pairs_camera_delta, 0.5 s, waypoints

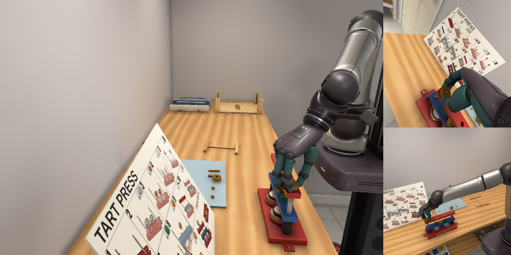R 232 127 657, 0 95 32, -93 12 -36, 19, tips 13 29 124, 24 62 125, 7 65 125, -10 41 57, -21 40 52. Base. Camera 488, 0 -95 -32

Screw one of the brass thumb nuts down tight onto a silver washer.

position x=+0 y=-1 z=+2 rotation rx=+0.4 ry=+34.9 rz=+12.1 grip=-15 thumb thumb_x=+7 thumb_y=+36 thumb_z=-16 index index_x=-3 index_y=-17 index_z=-7 middle middle_x=-2 middle_y=-21 middle_z=-10 ring ring_x=-1 ring_y=+1 ring_z=-2 little little_x=+0 little_y=+1 little_z=-1 | base forward=+0 left=+0 turn_left=+0.0
